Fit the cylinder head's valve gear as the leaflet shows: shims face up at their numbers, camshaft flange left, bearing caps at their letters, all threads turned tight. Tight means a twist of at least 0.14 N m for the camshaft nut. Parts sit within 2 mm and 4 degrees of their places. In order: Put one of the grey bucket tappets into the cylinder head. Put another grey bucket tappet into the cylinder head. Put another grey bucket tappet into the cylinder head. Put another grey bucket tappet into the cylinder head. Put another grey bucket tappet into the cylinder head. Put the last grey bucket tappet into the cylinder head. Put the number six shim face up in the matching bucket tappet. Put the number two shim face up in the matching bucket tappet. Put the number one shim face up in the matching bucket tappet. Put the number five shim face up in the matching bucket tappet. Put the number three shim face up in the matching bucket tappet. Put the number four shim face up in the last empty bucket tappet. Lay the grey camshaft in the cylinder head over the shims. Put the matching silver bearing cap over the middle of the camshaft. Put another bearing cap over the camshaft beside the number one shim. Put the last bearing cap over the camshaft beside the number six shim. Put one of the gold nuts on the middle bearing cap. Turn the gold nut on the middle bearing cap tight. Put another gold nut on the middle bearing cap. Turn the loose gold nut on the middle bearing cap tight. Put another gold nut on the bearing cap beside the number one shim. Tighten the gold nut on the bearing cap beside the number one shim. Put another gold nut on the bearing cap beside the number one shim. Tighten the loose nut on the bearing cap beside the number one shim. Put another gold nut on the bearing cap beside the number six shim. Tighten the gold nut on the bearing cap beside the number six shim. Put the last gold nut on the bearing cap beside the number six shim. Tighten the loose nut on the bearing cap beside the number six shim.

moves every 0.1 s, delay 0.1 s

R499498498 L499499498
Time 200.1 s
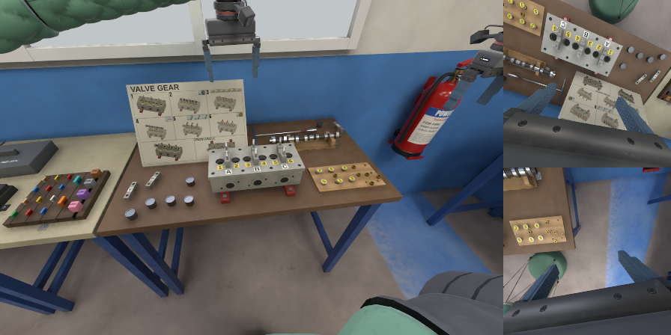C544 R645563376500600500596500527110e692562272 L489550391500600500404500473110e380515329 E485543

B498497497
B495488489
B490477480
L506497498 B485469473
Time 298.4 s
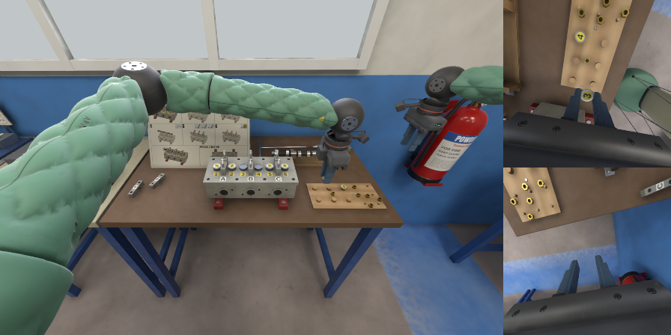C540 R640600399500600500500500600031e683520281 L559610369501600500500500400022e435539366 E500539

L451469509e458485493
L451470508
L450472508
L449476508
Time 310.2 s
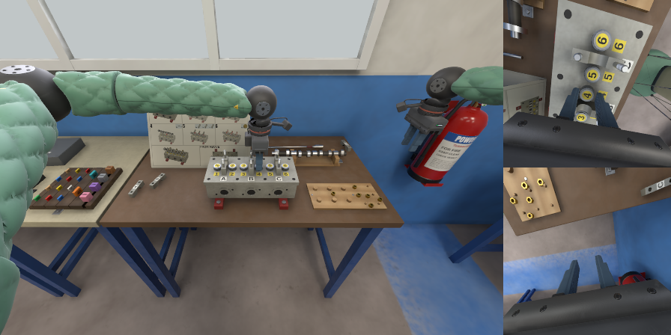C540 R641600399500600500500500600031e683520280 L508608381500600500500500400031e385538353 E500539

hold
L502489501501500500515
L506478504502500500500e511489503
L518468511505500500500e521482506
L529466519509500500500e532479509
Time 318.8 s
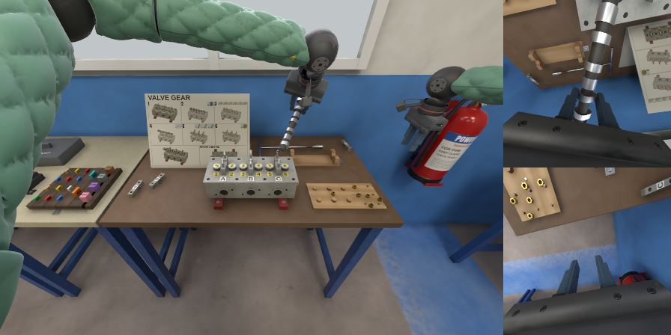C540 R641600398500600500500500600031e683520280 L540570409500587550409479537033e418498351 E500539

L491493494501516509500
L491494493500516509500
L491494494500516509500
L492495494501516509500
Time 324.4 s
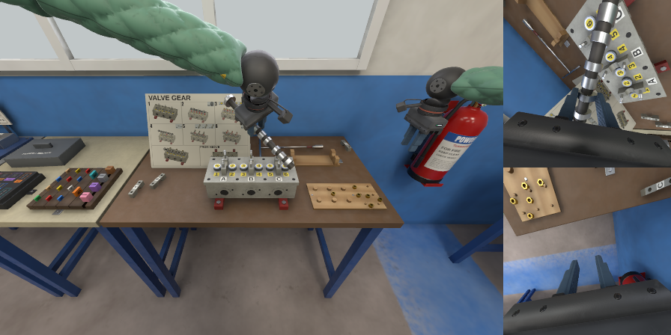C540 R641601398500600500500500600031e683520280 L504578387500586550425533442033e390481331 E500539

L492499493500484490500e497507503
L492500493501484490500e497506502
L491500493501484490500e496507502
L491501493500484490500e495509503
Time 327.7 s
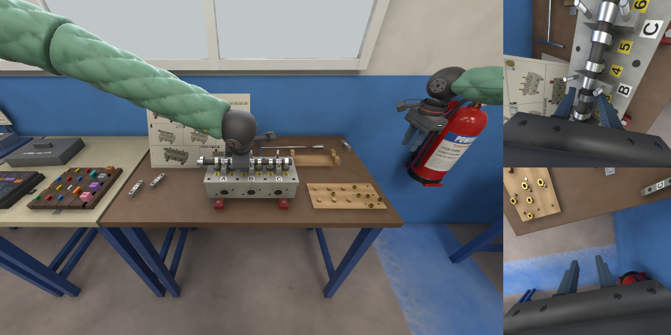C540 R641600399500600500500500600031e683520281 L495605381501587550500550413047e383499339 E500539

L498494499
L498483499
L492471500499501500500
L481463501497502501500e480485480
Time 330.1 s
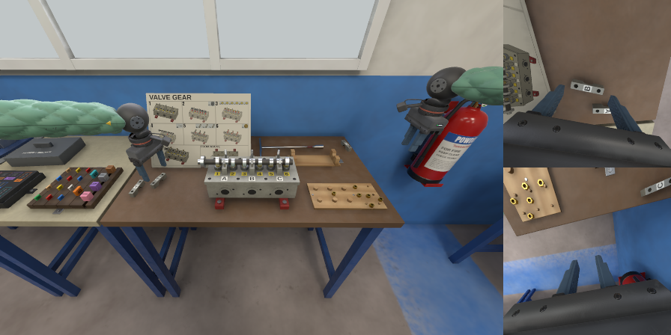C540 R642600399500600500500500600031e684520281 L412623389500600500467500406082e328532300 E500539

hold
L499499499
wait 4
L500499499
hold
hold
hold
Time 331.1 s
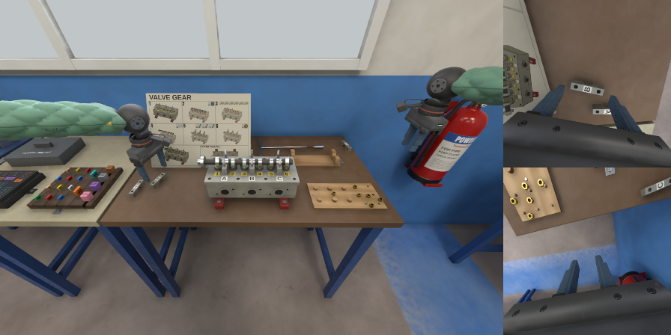C540 R642600399500600500500500600031e684520281 L412623389500600500467500406082e328532300 E500539

L499510499
L499520499
L498525499
L498521500
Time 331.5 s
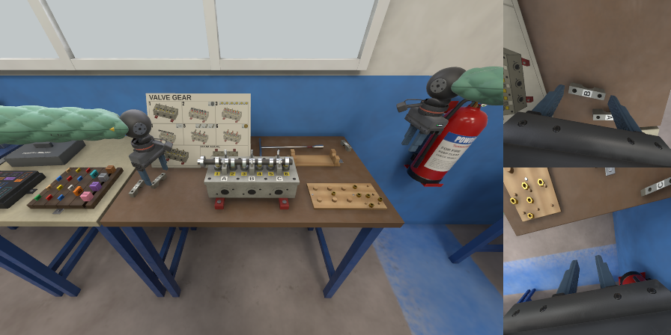C540 R642600399500600500500500600031e684520281 L412629389500600500467500406082e328534301 E500539

L499514499
hold
hold
L499499499500500500460
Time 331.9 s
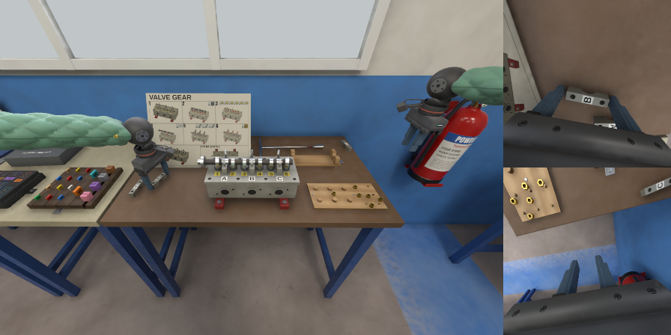C540 R642600399500600500500500600031e684520281 L412634389500600500467500406082e328537303 E500539

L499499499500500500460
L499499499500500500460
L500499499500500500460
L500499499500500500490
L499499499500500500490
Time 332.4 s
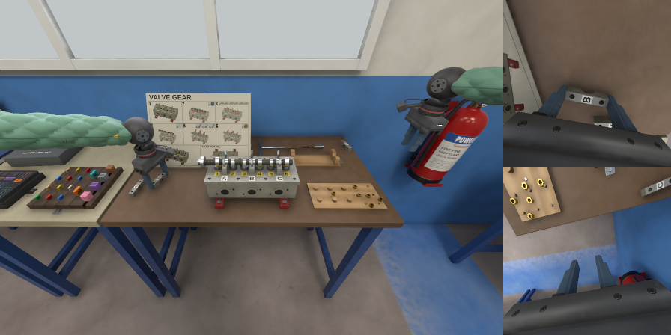C540 R642600399500600500500500600031e684520281 L412634389500600500467500406071e328537303 E500539

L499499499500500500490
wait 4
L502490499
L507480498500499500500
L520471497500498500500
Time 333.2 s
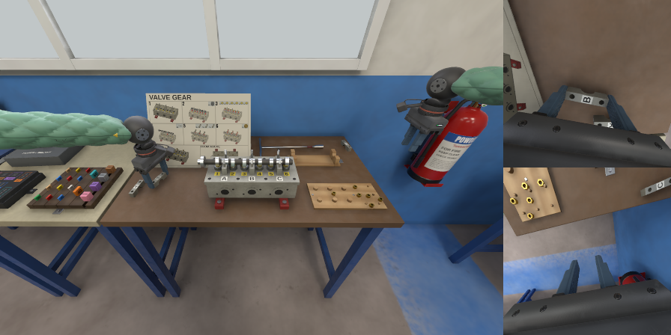C540 R642600399500600500500500600031e684520281 L412632389500600500467500406071e328536303 E500539

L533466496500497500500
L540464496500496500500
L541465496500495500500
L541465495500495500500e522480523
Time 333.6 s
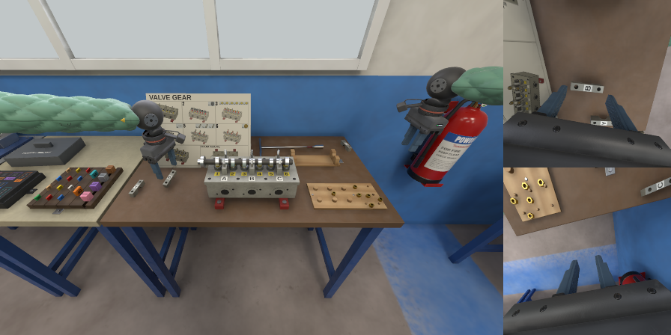C540 R642600399500600500500500600031e684520281 L426618388500600500472500404072e332531307 E500539

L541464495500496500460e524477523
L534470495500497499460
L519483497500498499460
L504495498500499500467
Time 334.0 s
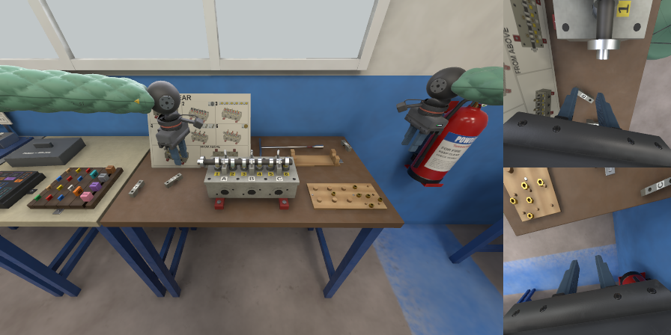C540 R642600399500600500500500600031e684520281 L441606386500600500477500403023e340522314 E500539

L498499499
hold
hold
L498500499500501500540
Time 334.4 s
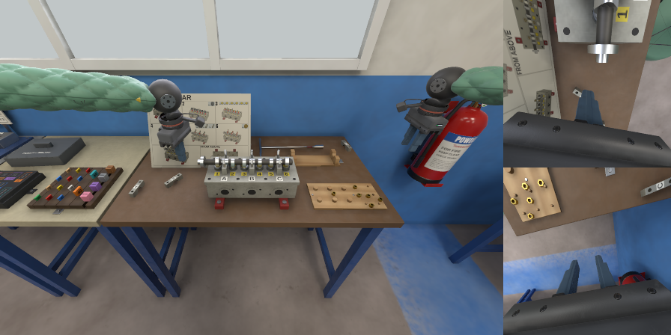C540 R642600399500600500500500600031e684520281 L442605386500600500478500402000e341522315 E500539

L493505500500505500540
L485511502500509500540
L477517504500514500540
L473521505500517500540
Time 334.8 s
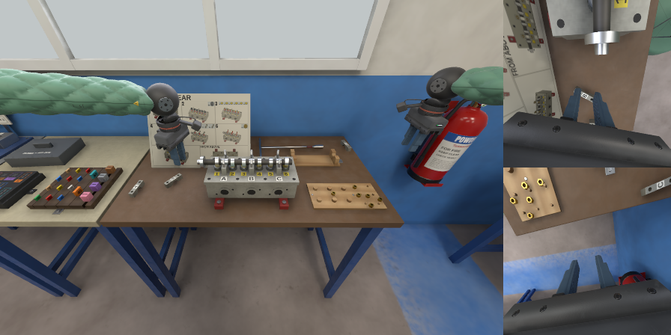C540 R642600399500600500500500600031e684520281 L438609387499600500469500405034e339524314 E500539

L471524505500519499540
R499498499 L472524504500518500500e492515495
L480521503500513500500e496511499
L489518501501507500500e501509504
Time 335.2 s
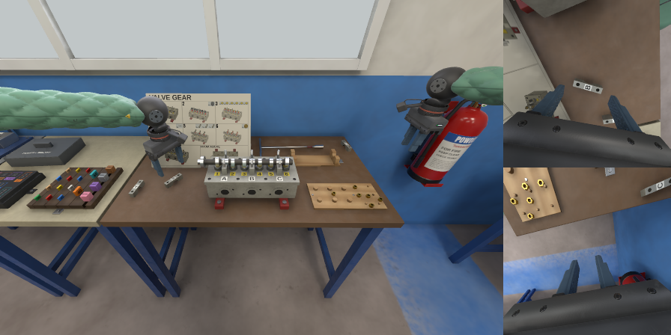C540 R642600399500600500500500600031e684520281 L427619389500600500446500416082e334531310 E500539

L495512500e503505505
Le503504505
L499499499500500500500
hold
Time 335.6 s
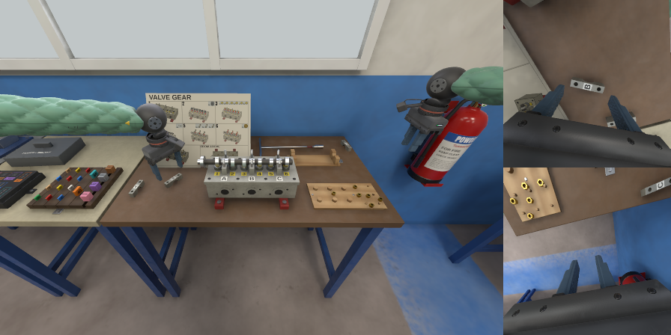C540 R642600399500600500500500600031e684520281 L425623390500600500443500418082e333533309 E500539

hold
hold
L499510499
L499520499500501500500
L499525499
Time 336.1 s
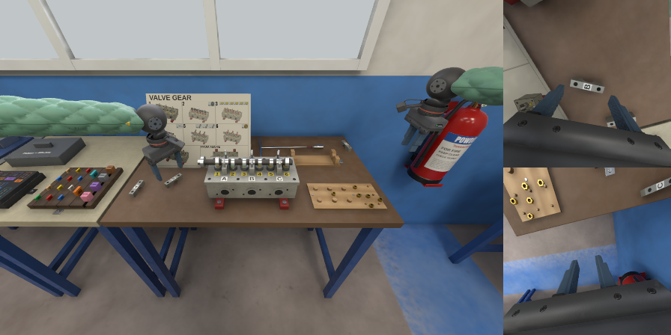C540 R642600399500600500500500600031e684520281 L425625390500600500443500418082e333534309 E500539

L500521500e507507511
L500513499
L499504499
hold
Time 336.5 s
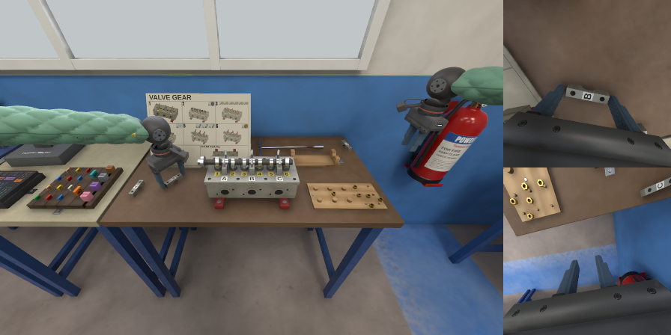C540 R642600399500600500500500600031e684520281 L425634390500600500442500419082e334536312 E500539

hold
L500499499500500500460
L500499499500500500460
L499499499500500500460
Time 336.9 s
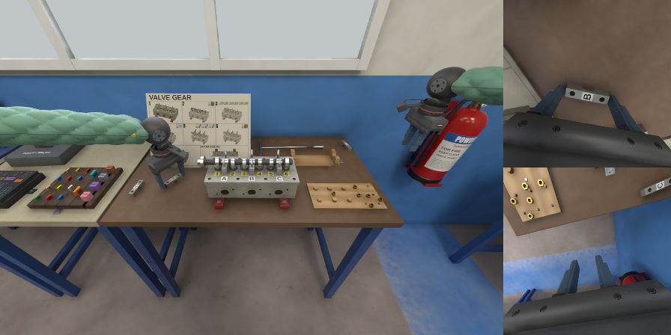C540 R642600399500600500500500600031e684520281 L425634390500600500442500419082e334536312 E500539

L499499499500500500460
L499499499500500500490
L499499499500500500490
L499499499500500500490
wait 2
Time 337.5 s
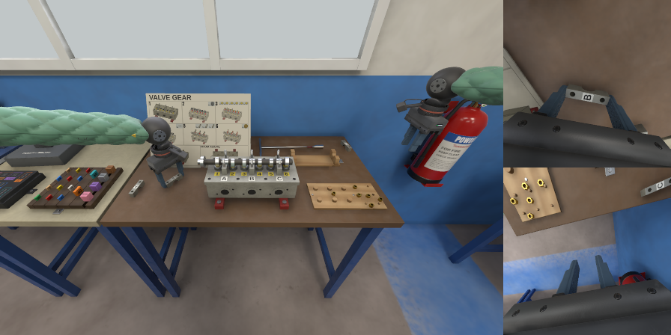C540 R642600399500600500500500600031e684520281 L425634390500600500442500419071e334536312 E500539

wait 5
L498499499
hold
hold
hold
L500489499
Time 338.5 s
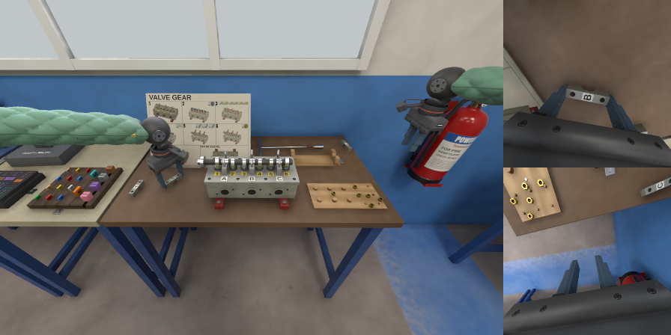C540 R642600399500600500500500600031e684520281 L425634390500600500442500419071e334537311 E500539

L502477499
L511464498500497499500
L521457496500495500500e511482509
L530455495500493500500e516478514
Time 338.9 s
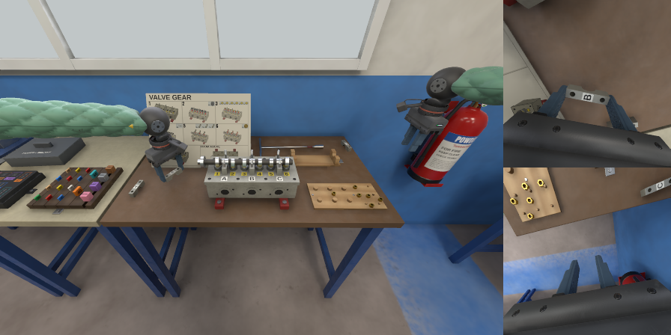C540 R642600399500600500500500600031e684520281 L428624389500600500444500417071e334534311 E500539

L535456495500492500500e521476518
L538459495500491500500
L537460495500491500500
L539461494500490499500
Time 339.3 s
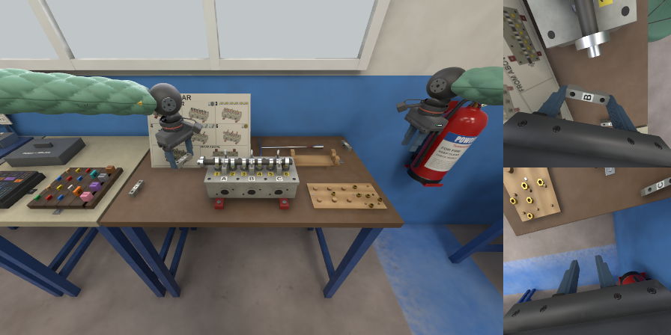C540 R642600399500600500500500600031e684520281 L443606388499600500454500411071e340524316 E500539

L542464493500490499500e530478522
L545472493500489500500e534478525
L549478493500489500500e537481527
L553485493500488500500e542484530
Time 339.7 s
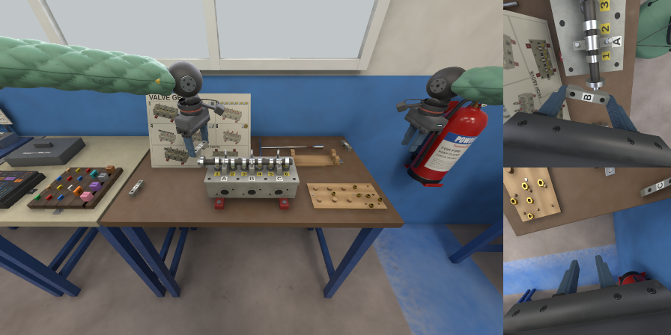C540 R642600399500600500500500600031e684520281 L461593386499600500468500405071e351514323 E500539

L554491493500487500500e544487530
L553495492500487499500e545489529
L552495492500487499500e546490527
L551495492500488499500e546491525
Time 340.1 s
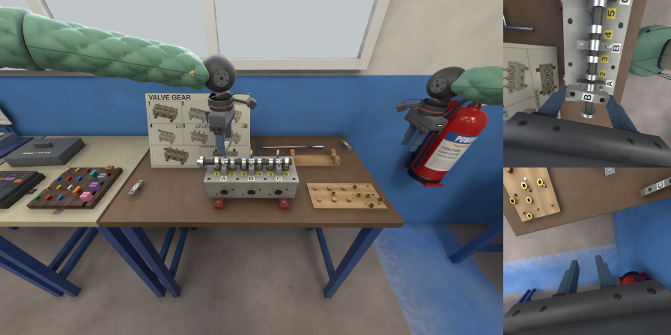C540 R641600399500600500500500600031e683520281 L483590383499600500486500401071e367507333 E500539

L544497493500490500500e542494522
L530503495501493500500e531500517
L515508498501496499500e518505512
L504508499
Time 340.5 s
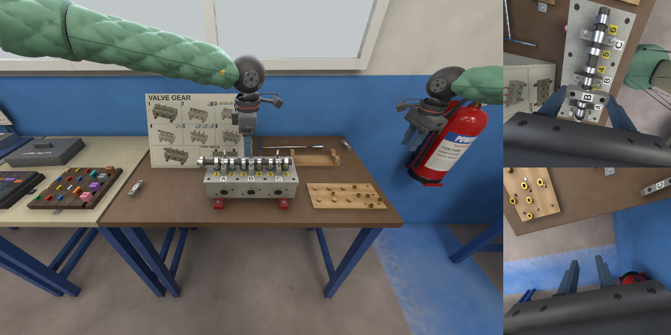C540 R641600399500600500500500600031e683520281 L499591381499600500499500400071e382503341 E500539

hold
hold
hold
hold
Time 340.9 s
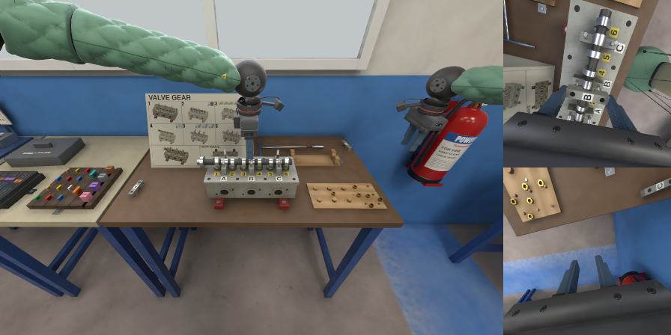C540 R641600399500600500500500600031e683520281 L500592381500600500500500400071e384504342 E500539

L499505499
L499512499500500501500
L499516499
L500514499
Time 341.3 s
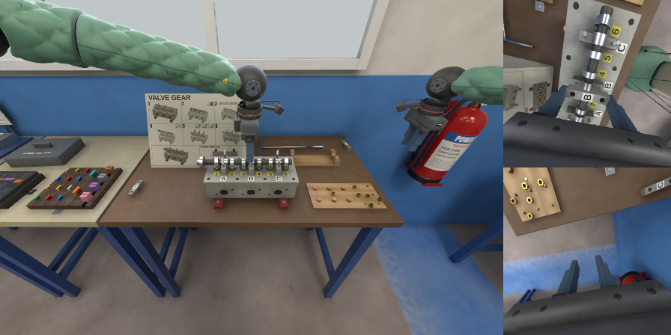C540 R641600399500600500500500600031e683520281 L500596381499600500500500400071e384505343 E500539

L499513498
L499512498
L499508499
L499503499
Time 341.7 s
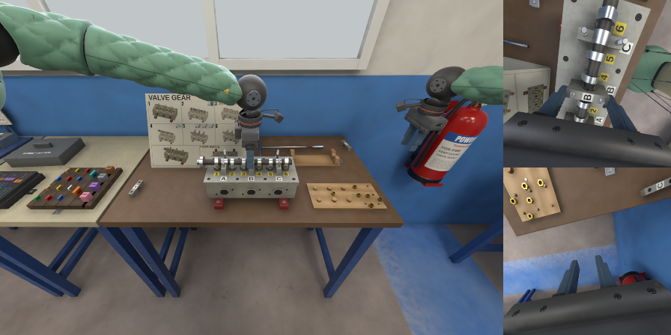C540 R641600399500600500500500600031e683520281 L500602381499600500500500400071e385508345 E500539

hold
hold
L499500499500500500510
L499500499500500500509
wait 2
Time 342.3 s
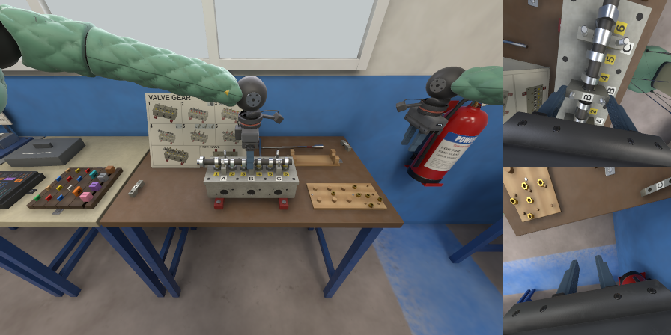C540 R641600399500600500500500600031e683520281 L500602381499600500500500400081e385509345 E500539

L498493499
L498483499e502494499
L492478498e497492495
L481481498500501500500e487496492
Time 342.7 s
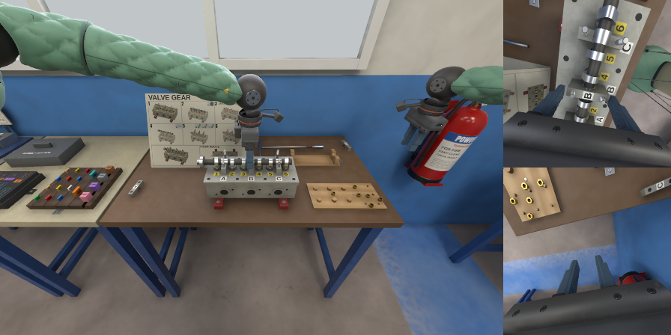C540 R641600399500600500500500600031e683520280 L500600381499600500500500400080e385507344 E500539

L467492498e476505489
L456502499500501500500e467510486
L449510499500501500500e464515484
L446512498500502500500e461516481
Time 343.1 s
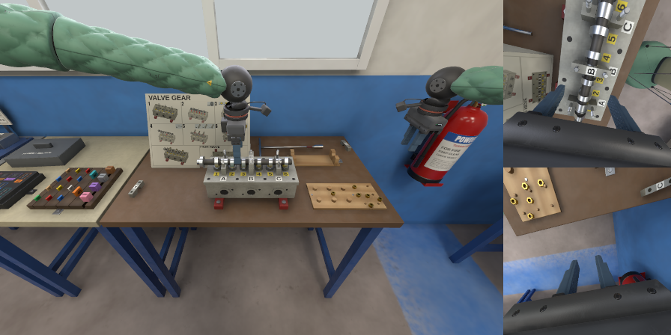C540 R641600399500600500500500600031e683520281 L488596381499600500499500400080e374507338 E500539

L446513497500502500500e461517479
L446512498500502500500e463517478
L447512498e465517477
L447512498500501500500e466517475
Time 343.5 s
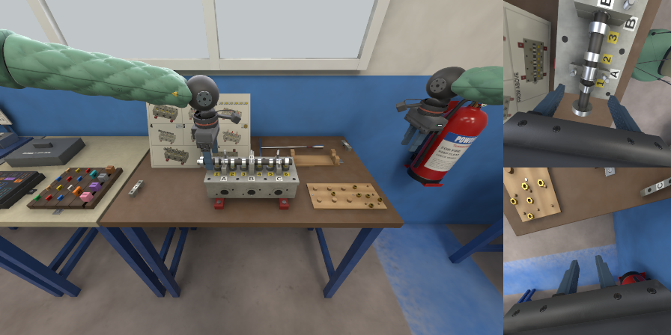C540 R642600399500600500500500600031e684520281 L467602380500600500496500400080e356513327 E500539

L447512498500501500500e467518474
L447512498500502500500e470518474
L446512498
L447512498500502500500
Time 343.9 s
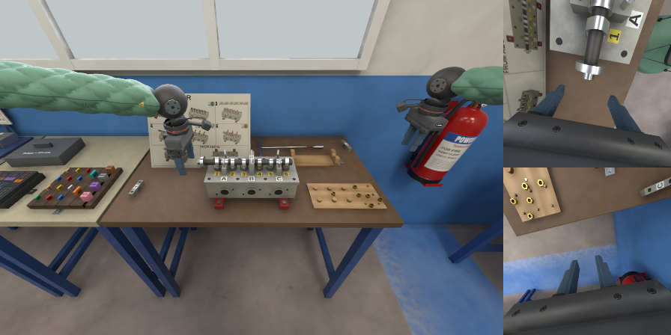C540 R642600399500600500500500600031e684520281 L445607380500600500494500400080e341519314 E500539

L447512498e475517472
L447513498500501501500
L447512498500501501500
L448512498500502500500
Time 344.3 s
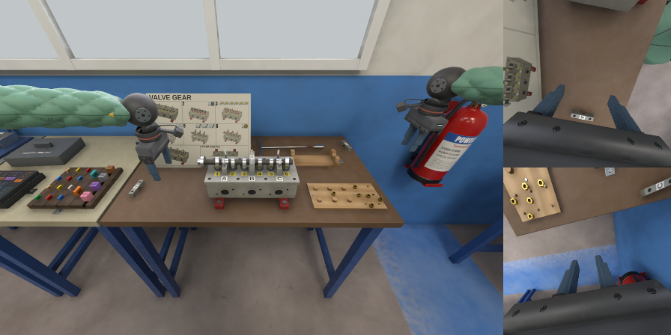C540 R642600399500600500500500600031e684520281 L423613379500600500492500400080e328527300 E500539

L448512498e479527471
L450512498500501500500e483527475
L460512499500501500500
L476514499
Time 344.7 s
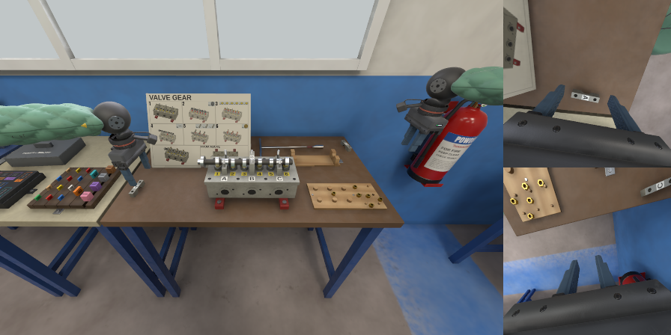C540 R642600399500600500500500600031e684520281 L402618378500600500490500401080e319538286 E500539

L491512499
L498507499
hold
hold
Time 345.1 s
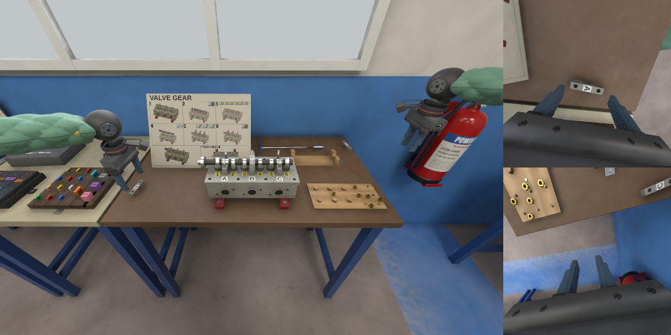C540 R642600399500600500500500600031e684520281 L396624378500600500489500401080e317541282 E500539

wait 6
L500498499
hold
hold
hold
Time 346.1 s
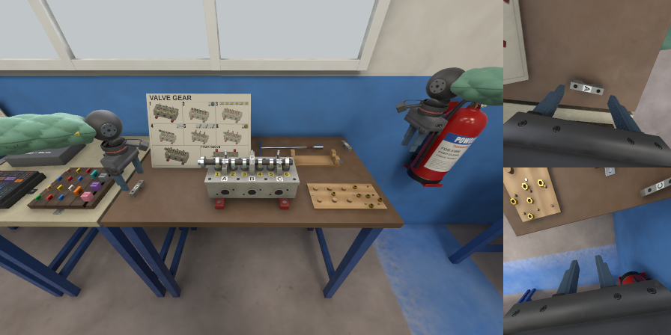C540 R642600399500600500500500600031e684520281 L396624378500600500489500401080e317541282 E500539

L499509499
L499520499
L499524499
L500522500e505502512
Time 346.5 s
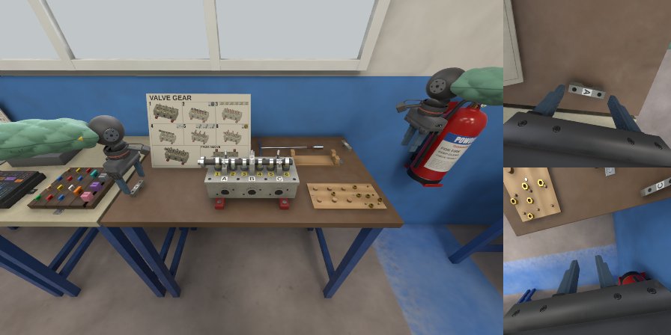C540 R642600399500600500500500600031e684520281 L396629378500600499489500401080e317542283 E500539

L499513499
hold
L500499498
L500499499
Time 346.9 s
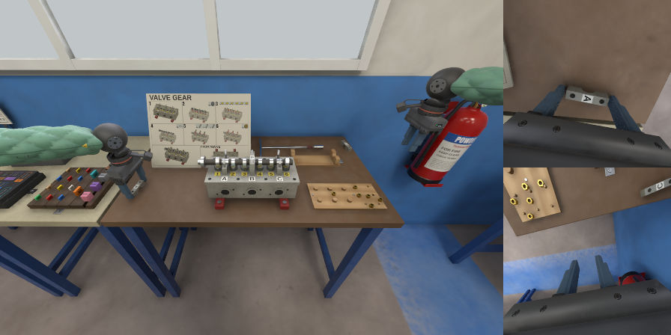C540 R642600399500600500500500600031e684520281 L395634378500600500489500401080e318543284 E500539

L500499499500500500460
L499499500500500500460
L500499499500500500460
L500499499501500500460
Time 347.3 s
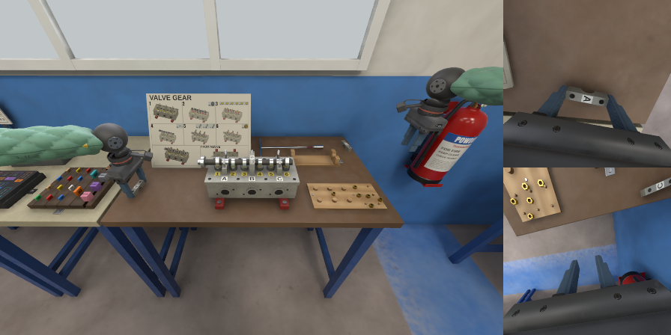C540 R642600399500600500500500600031e684520281 L395634379500600500489500401072e318543285 E500539

L500499499501500500490
L499499499500500500490
L499499499500500500490
hold
